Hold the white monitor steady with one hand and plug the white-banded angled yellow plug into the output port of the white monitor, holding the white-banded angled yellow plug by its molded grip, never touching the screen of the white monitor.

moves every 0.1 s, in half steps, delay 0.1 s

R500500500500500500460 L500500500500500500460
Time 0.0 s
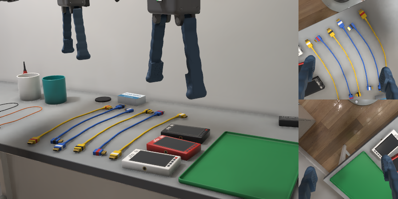C516 R509540406500600500454500589124e480483328 L450537494500600500454500589124e392489551

R501500502500500500460 L503502501500496500460
R499502503500502500460 L510504504499492503460
R497506508499506503500 L521510509498482505500
R496510512499510503467 L534514514496470506500
R495514519498514505500 L544520519495462509460
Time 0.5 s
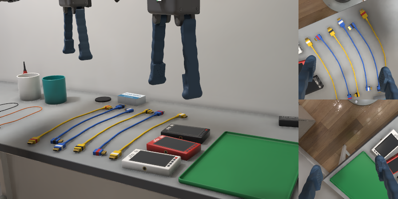C516 R509540406499600500456500590082e480483329 L452538495498600499448500586101e393490551

R491516525498516505500 L550522523493456509460
R490520528498520505500 L553522524492454507460
R489522531498522505500 L555524523492454507473
R489524532499522507500 L555524523490454508500
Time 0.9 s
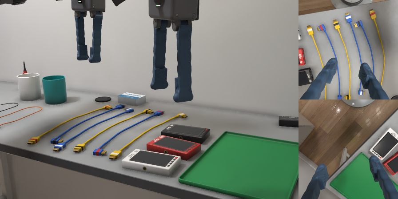C516 R508543410497600498465500594082e481483334 L460542498494600494429500570030e397493549

R488526535497524510500 L555524523490454508500
R488526535497524510500 L555526523488452507500
R488526535497524510500 L555526523487454505500
R488528533499522509500 L556528525485454506500
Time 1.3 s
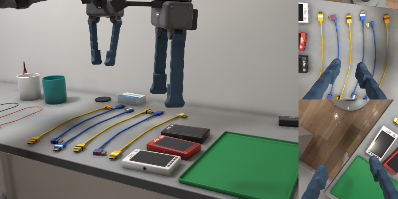C516 R506547416491600498478500598082e482484340 L469546502491599485413500549030e401497547

R489528532500522511500 L556526525484454504500
R489528532500522511500 L556528525484454504500
R490528534500522511500 L556528525484454502500e513540488
R488530535500522511500 L556530525482456503500
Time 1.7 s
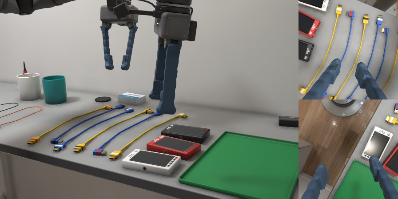C516 R504552421485599498490500600082e483486345 L478550506493596474403500525030e404502545

R489532532501522513500 L556530525481456501500
R489532532499522513500 L556532525478456500500
R491532532502522514500 L556532525478456498500
R489532532502520514500 L554532527478456498500
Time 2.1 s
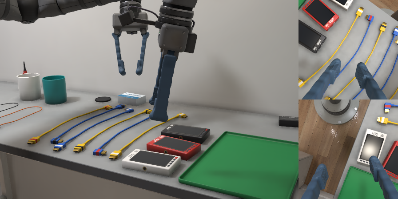C516 R502557427478597500503500600082e483489351 L488555510500593462400500500030e406508542

R491534532502520514500 L554532527477458496500
R491536532502520514500 L554534526476458495500
R491534532502520516500 L554536527477458492500
R491536530504520516500 L554536526477458490500
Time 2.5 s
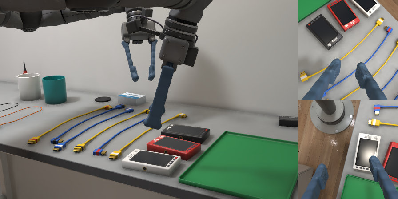C516 R500562432470595504515500599082e483493356 L496561515512587451403499476030e406514541

R491536530504518516500 L554536526476460488500
R491536530504518516500 L553536528473460487500
R491536530505518517500 L551538529472460485500
R492538529507518517500 L550538527474460483500
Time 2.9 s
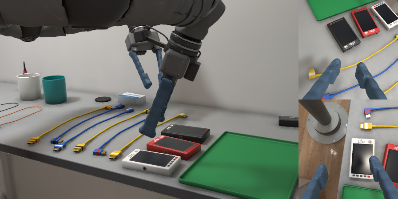C516 R499568437461592510525501597082e483499360 L505567519528578444411500454030e405522538

R493538526507516517500 L550540527475462482500
R493538526508516519500 L549540525475462480500
R492538527508516519500e489550522 L548540528474464478500
R493538525508516519500e489554520 L547540526475464476500
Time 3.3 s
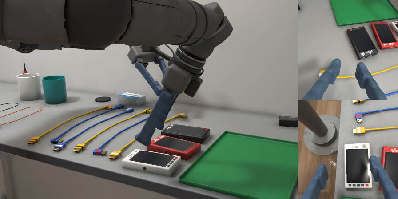C516 R498575442453587517534500594082e481505363 L513573524548566442423499436030e403531536

R492536523507514517500e488552518 L547542526476466473500
R495530519508512514500e487544516 L545542525478466472500
R496526517506510510500e488538513 L542540524478468472500
R498520512506506509500e491532510 L534534521481472475500
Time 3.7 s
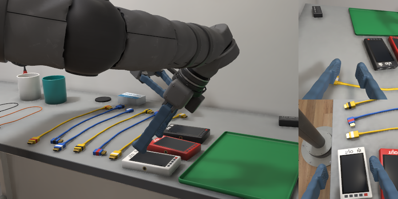C516 R496580445447581524541500591082e479513366 L521580528567549444436500423030e401541530

R497514508502504506500e492524507 L526526515488480481500
R498508505e493516505 L517516510493486488500
hold
hold
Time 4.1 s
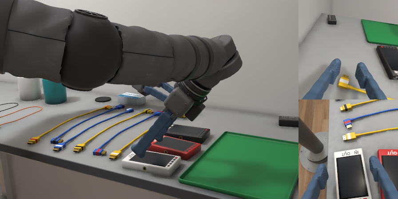C516 R496582447445579526543500590082e478517367 L525584531577538449445500416030e401545526

hold
hold
R500508500 L500504500500502500500
R498518501 L498510501500504500500
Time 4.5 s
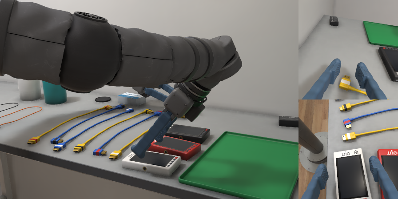C516 R496583447445579526543500590082e478517367 L525584531578537450446500416030e401546526

R499528503 L498520501500506500500
R499534503 L498526501500508500500
R499536503 L500528500
R500534500 L499528498
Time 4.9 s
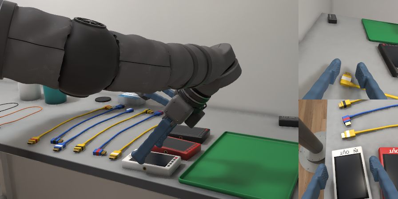C516 R496588447444579526543500590082e477519369 L525588531576537447443500418030e405543525

R500530500 L500522500
R500524500 L500520500
R500516500
hold
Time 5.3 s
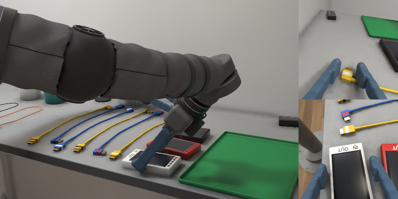C516 R496592447444579526543500590082e476521371 L525591531576537446442500418030e408543523

hold
hold
R500500500500500500460 L500500500500500500470
R500500500500500500460
R500500500500500500460
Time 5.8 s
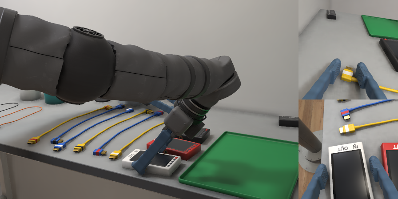C516 R496592447445579526543500590081e476521371 L525591531576537446442500418030e408543523

R500500500500500500460
R500500500500500500490
R500500500500500500490
R500500500500500500490
hold
Le498488512
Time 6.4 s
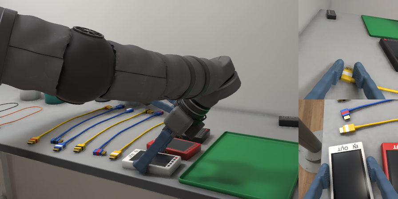C516 R496592447445579526543500590071e476521371 L525591531576537446442500418019e408543523

Le497482519
Le496478523
Le498478520
Le499478520
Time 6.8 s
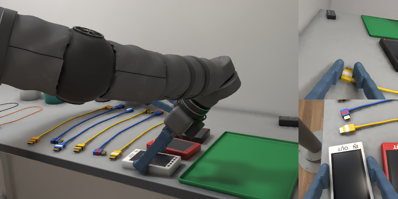C516 R496592447445579526543500590071e476521371 L525591531576537446442500418019e407540526

Le500476517
Le502476516
Le504474516
hold
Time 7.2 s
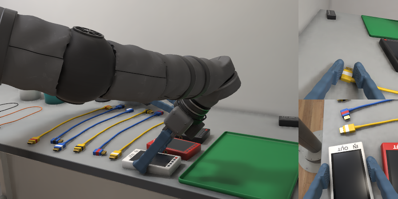C516 R496592447445579526543500590071e476521371 L525591531576537446442500418019e407536529

Le505474513
Le507472512
hold
Le510474509
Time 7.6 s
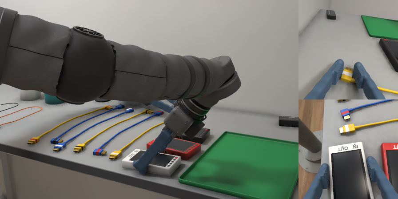C516 R496592447445579526543500590071e476521371 L525591531576537446442500418019e408532531

Le511474506
Le515470505
L498492501
L497478497
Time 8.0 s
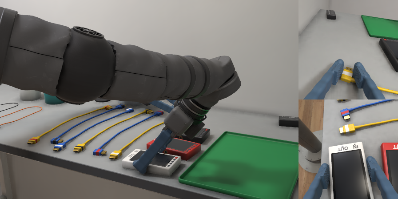C516 R496592447445579526543500590071e476521371 L525591531576537446442500418019e410527532

L493456492
L488428481e451440561
L482408471500500500500e439426568
L474396457500498500500e430420567
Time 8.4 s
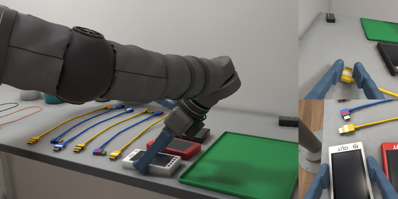C516 R496592447445579526543500590071e476521371 L524583529576537447443500418019e403519541

L464402443500496500500e425426561
L453412426500494500500
L444428410498492501500
L436448396498490501500
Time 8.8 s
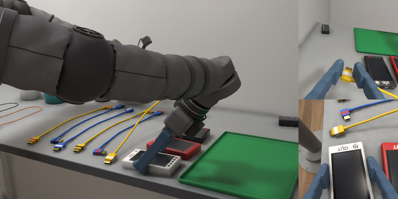C516 R496592447445579526543500590071e476521371 L518568520578538450446500416019e390507550

L431468388497490499500
L428484382499488498500
L428492382499486498500
L428494381500486500500
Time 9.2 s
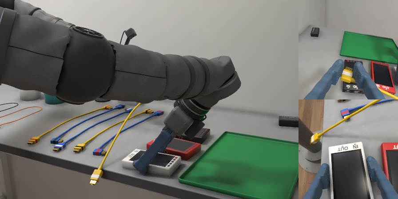C516 R496592447445579526543500590071e476521371 L507563501581537455452500412019e380505554

L426496383500486500500
L426498383498486501500
L426500383498486501500
L429500384500486500500
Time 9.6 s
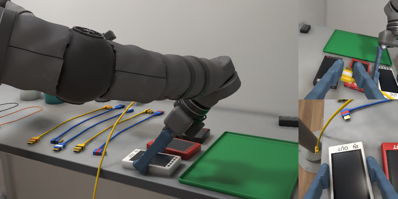C516 R496592447445579526543500590071e476521371 L495562482585538463460500409019e379509554

L432504385500486500500e526562479
L435516393500486500500e533574469
L442532405499486498500e534582462
L451552423499488498500e529584460
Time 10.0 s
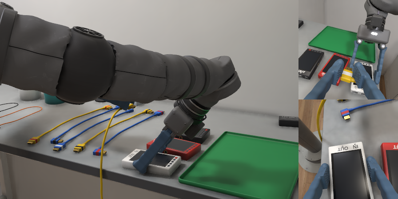C516 R496592447445579526543500590071e476521371 L484564463587538469467500406019e384519549

L465568445
L480578467
L491584484500498500500
L495588493
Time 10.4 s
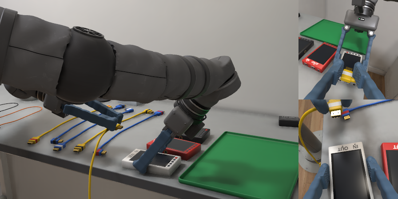C516 R496592447445579526543500590071e476521371 L479575454589537473471500404019e386531544

L497582499
L498568501
L502550499
L507530497
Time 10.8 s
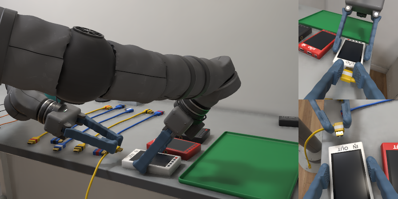C516 R496592447445579526543500590071e476521371 L479587454589537474472500404019e384537541

L509516496
L507506497
hold
hold
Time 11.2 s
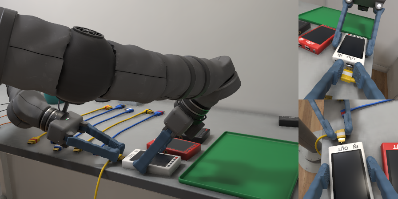C516 R496592447445579526543500590071e476521371 L480590453589537474472500404019e385538540

hold
hold
hold
L506500500499498503500
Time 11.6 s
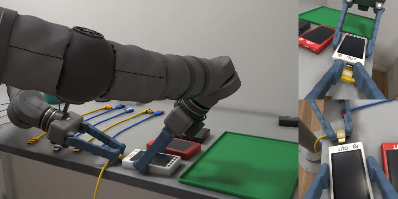C516 R496592447445579526543500590071e476521371 L480590453589537474472500404019e385538540

L508500499498496505500
L512500497498494505500
L509500496
L507500497
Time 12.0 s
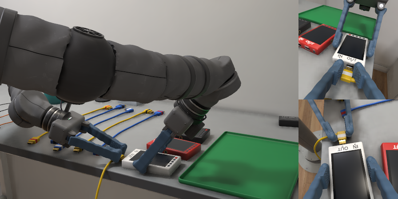C516 R496592447445579526543500590071e476521371 L481590453589539475474498404019e387538539

L507500497
L507500497
R498500501 L509500494
R496500502 L509500494
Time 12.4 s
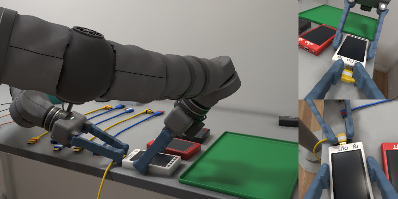C516 R496592447445579526543500590071e476521371 L483591453589539476474498403019e388539539

R493500503 L511500495
R490500506 L513500495
hold
R493502505 L506500498
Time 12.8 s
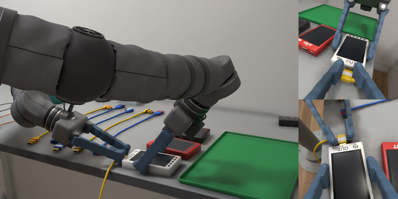C516 R496592447445579526544500590071e476521370 L483591452588540476474498403019e389539538

R497502503 L501500502
R498502501
hold
R498500501
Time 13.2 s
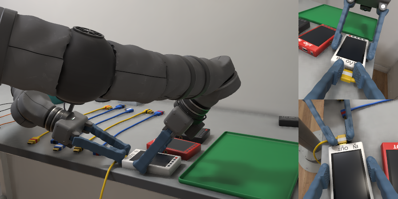C516 R496592447445579527544500590071e476522371 L483591452589540476474498403019e389539538

hold
hold
hold
hold
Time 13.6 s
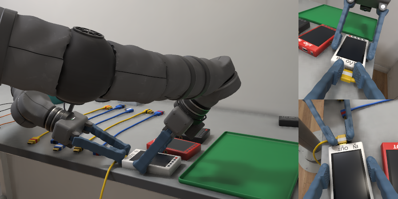C516 R496592447445579527544500590071e476522371 L483591452589540475474498403019e389539538

L500500500500500500510
L500500500500500500508
hold
hold
